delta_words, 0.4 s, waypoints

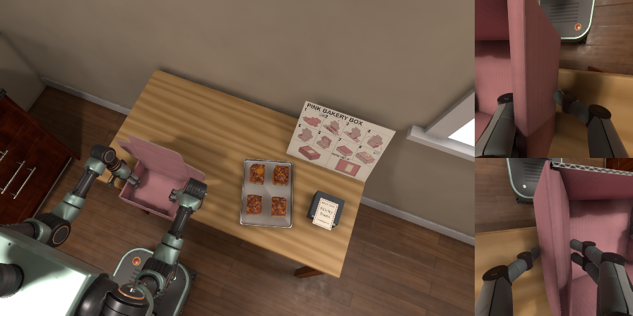R -228 1372 349, -35 94 4, -86 -33 38, 46, tips 0 -31 146, 12 32 147, -12 34 147. L -450 1387 437, 23 95 -19, -89 29 34, 2, tips 0 6 140, 12 -13 145, -12 -13 145. Base. Camera 2208, 0 93 37, 100 -1 0

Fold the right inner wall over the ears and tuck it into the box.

R right 6 down 4 away 2 tipaway 0 close 6t500508500i500501500m500500501 L down 14 near 4 tipnear 1 close 1t500482491i500521491m500519492 B500499500
